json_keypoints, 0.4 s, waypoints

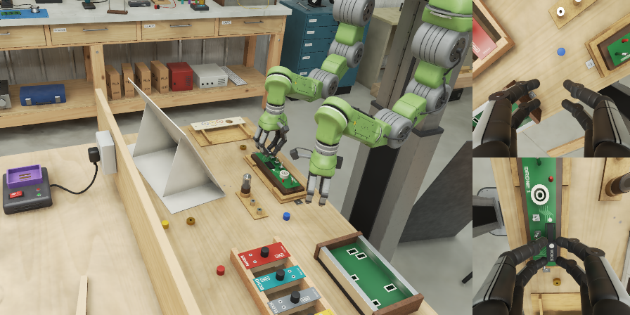R 459 -18 87, 0 0 -100, 100 2 0, 12, tips 19 -13 147, 18 15 146, -18 14 146, -18 -14 146. L 477 286 125, 0 0 -100, -57 -82 0, 36, tips 18 26 147, 18 -26 146, -18 -26 146, -18 26 146. Base. Camera 1113 1022 837, -38 -75 -54, -91 41 8
{"right": {"points": [459.1, -18.5, 207.2, 443.5, -18.8, 87.2, 475.1, -18.2, 87.3], "thumb": [18.7, -12.7, 146.5], "index": [18.4, 15.0, 146.3], "middle": [-18.4, 14.3, 146.2], "ring": [-18.4, -13.8, 146.3]}, "left": {"points": [476.5, 286.1, 245.1, 460.5, 263.0, 125.1, 492.5, 308.9, 125.1], "thumb": [18.4, 26.1, 146.9], "index": [18.4, -26.0, 146.5], "middle": [-18.4, -25.9, 146.5], "ring": [-18.4, 25.9, 146.5]}, "base": [0.0, 0.0, 0.000]}

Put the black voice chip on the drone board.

{"right": {"points": [460.0, -14.6, 206.3, 449.5, -14.5, 86.4, 469.5, -14.0, 86.3], "thumb": [18.7, -3.9, 142.9], "index": [18.4, 2.9, 141.3], "middle": [-18.4, 3.2, 142.1], "ring": [-18.4, -2.5, 142.1]}, "left": {"points": [476.8, 286.4, 244.6, 461.0, 263.4, 124.5, 493.4, 309.9, 124.7], "thumb": [18.4, 26.6, 146.6], "index": [18.4, -26.3, 146.5], "middle": [-18.4, -26.3, 146.5], "ring": [-18.4, 26.3, 146.5]}, "base": [-0.1, -0.1, 0.000]}
